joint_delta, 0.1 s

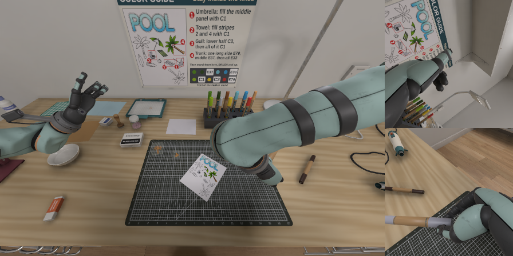R joints 137 54 -108 126 146 -123 -58, 461 -201 109, 63 -39 -67, -76 -50 -42, 1, tips 13 30 104, 13 50 105, 6 38 53. L joints 118 91 -122 103 -88 -82 -25, 565 240 270, -23 -86 46, -97 18 -15, 0, tips 55 -80 67, 19 -57 83, 5 -59 87. Torso joints 88. Base. Head 0 23. Camera 276 1 430, 72 0 -69, 0 -100 0

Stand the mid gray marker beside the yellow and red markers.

R462605557485427555478499t503522490i504479491 L499500500500500499501500t500500500i500499500m500500500 B500500500
